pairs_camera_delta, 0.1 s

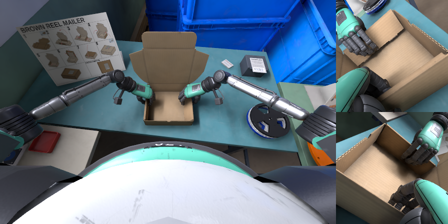R 111 -49 686, -4 44 90, -100 -5 -2, 35, tips 15 23 124, 21 73 125, 4 74 125, -12 74 121, -28 71 109. L -110 -46 688, 1 44 90, -100 0 1, 3, tips 16 -37 123, 22 -55 125, 2 -55 125, -12 -57 120, -27 -57 109. Base. Head 0 63. Camera 627, 0 -44 -90

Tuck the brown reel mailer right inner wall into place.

R: position x=+1 y=+0 z=+3 rotation rx=+0.0 ry=+0.5 rz=-0.3 grip=-7 thumb thumb_x=+0 thumb_y=+3 thumb_z=+0 index index_x=+0 index_y=-6 index_z=+0 middle middle_x=+0 middle_y=-4 middle_z=+0 ring ring_x=+0 ring_y=+0 ring_z=+0 little little_x=+0 little_y=-3 little_z=+0 | L: position x=-1 y=+3 z=+7 rotation rx=-0.1 ry=-0.3 rz=-0.1 grip=-3 thumb thumb_x=+5 thumb_y=-35 thumb_z=-19 index index_x=-2 index_y=+20 index_z=-10 middle middle_x=+2 middle_y=+12 middle_z=-6 ring ring_x=+0 ring_y=+1 ring_z=+0 little little_x=+0 little_y=+0 little_z=+0
